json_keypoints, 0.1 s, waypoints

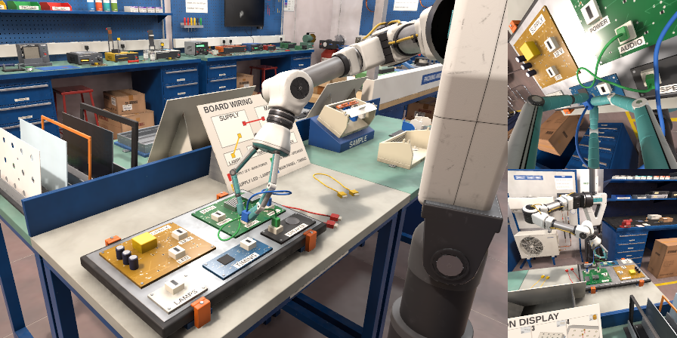R 383 -112 972, 11 48 -87, -94 -24 -25, 7, tips 0 -14 198, 2 2 194, -10 9 198. Base. Camera 58 574 1377, 39 -85 -37, -91 -42 2
{"arm": {"points": [369.1, -169.9, 1076.1, 395.5, -108.8, 975.3, 369.7, -115.3, 968.4], "thumb": [0.0, -13.8, 197.5], "index": [2.2, 2.2, 194.5], "middle": [-9.9, 9.2, 198.2]}, "base": [0.0, 0.0, 0.000]}

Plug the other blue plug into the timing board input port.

{"arm": {"points": [357.4, -170.1, 1055.3, 386.8, -108.0, 955.9, 360.5, -113.4, 948.7], "thumb": [-0.5, 4.4, 191.0], "index": [-11.0, -5.7, 188.1], "middle": [12.9, -7.6, 187.2]}, "base": [0.1, -0.1, 0.000]}
